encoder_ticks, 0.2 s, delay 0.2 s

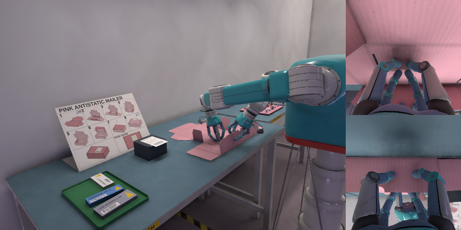R joints 81 11 -87 103 44 -91 65, 402 44 861, 55 1 -83, 58 72 39, 38, tips 0 -31 123, 33 0 123, 0 21 120, -21 0 120. L joints 78 14 -78 47 -83 89 3, 490 59 820, -31 -1 -95, 69 -69 -21, 15, tips 0 15 124, 15 0 124, 0 -13 123, -13 0 123. Torso joints 436. Base. Camera -168 1027 1282, 69 -67 -27, -71 -71 -5
2969,2179,1055,3218,2543,1017,2789,38,0,-31,123,33,0,123,0,21,120,-21,0,120,2938,2204,1157,2578,1106,3056,2077,15,0,15,124,15,0,124,0,-13,123,-13,0,123,436,0,0,2048

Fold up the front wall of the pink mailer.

2960,2179,1041,3181,2519,1043,2777,42,0,-29,122,27,0,122,0,26,123,-26,0,123,2927,2194,1152,2565,1107,3057,2069,22,0,22,127,20,0,126,0,-13,123,-13,0,123,435,0,0,2048
